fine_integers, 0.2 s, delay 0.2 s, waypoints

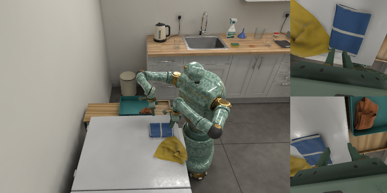R 464 -125 142, -11 7 -99, -56 -83 0, 56. L 456 78 151, 15 -10 -98, -57 -82 0, 24. Base. Camera 1216 827 1238, -46 -64 -61, -81 59 -1
46398,-12480,14153,-29645,9121,1917,5574,45564,7807,15080,29382,-9234,2673,2370,0,0,0

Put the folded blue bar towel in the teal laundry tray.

45991,-5785,11889,-30649,9539,2494,6025,45504,9649,11327,29403,-9245,2676,0,10,19,9
